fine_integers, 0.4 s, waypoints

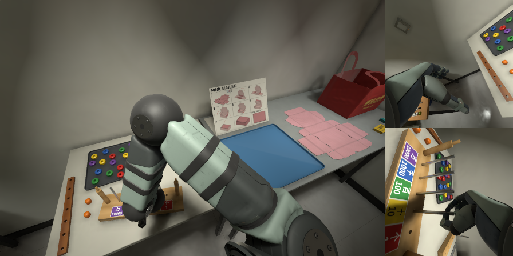R 466 -118 121, 21 -41 -89, 96 27 10, 0, tips 14 30 90, 16 45 92, 6 38 55, -9 35 48. L 541 290 308, 0 1 -100, -99 -13 0, 81, tips 13 10 103, 18 -89 104, 3 -89 105, -11 -90 102. Base. Head -38 42. Camera 119 -50 711, 58 -46 -67, -62 -78 0
46551,-11840,12128,16527,21269,-2813,0,1427,2951,9011,1585,4548,9228,554,3758,5489,-860,3511,4825,54059,28990,30819,-23579,20713,121,8060,1262,1029,10332,1775,-8900,10427,337,-8949,10526,-1056,-9013,10209,0,0,0,-6706,7303

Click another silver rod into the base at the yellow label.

46541,-11900,10644,16548,21294,-2826,0,1569,3570,8764,1718,3880,8804,552,3754,5347,-860,3610,4817,54075,28952,30818,-23569,20707,153,8060,1259,1028,10332,1776,-8900,10427,337,-8949,10526,-1057,-9013,10209,3,18,1,-6706,7303
